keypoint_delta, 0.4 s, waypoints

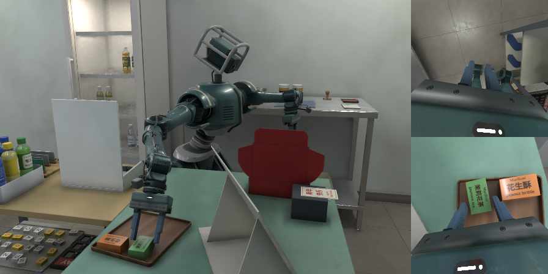R -172 522 866, -15 82 -56, -97 -1 24, 58. L 439 471 1710, 12 99 -9, -59 0 -80, 25. Base. Camera 559, 0 26 96, 100 1 0

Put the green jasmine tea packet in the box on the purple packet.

R499511501494501500506501497 L500500500 B500500500
